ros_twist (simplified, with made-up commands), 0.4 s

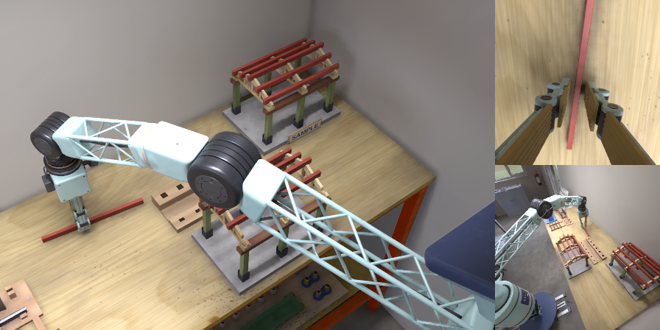R 991 483 14, 0 0 -100, -99 14 0, 26. Base. Camera -61 730 1379, 52 -41 -75, -60 -80 3

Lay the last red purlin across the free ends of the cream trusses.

twist: {linear: {x: 0.001, y: 0.000, z: -0.009}, angular: {x: 0.00, y: 0.00, z: 0.00}}
gripper: {position: 0.026}
cmd_vel: {linear: {x: 0.000, y: 0.000}, angular: {z: 0.000}}
